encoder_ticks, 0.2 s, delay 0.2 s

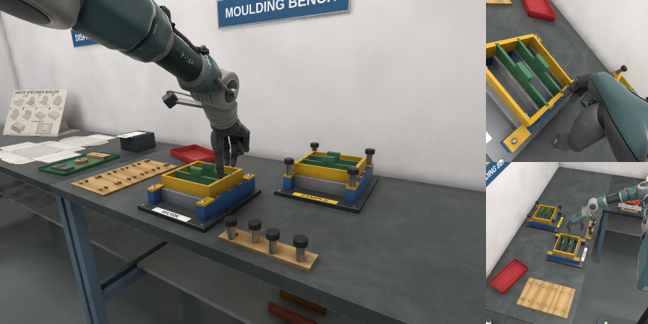R joints 32 84 -57 95 96 -30 -20, 484 -411 125, 1 3 -100, 93 36 2, 64, tips 15 8 124, 23 88 125, 6 85 125, -9 40 67, -21 39 59. Torso joints 790. Base. Camera -40 -820 347, 79 54 -30, 56 -83 -3
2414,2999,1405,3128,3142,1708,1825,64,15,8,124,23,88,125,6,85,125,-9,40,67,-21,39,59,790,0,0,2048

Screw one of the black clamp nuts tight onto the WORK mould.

2347,3053,1412,3049,3424,1712,1507,43,15,18,124,23,76,125,6,74,125,-9,40,67,-21,39,59,790,0,0,2048
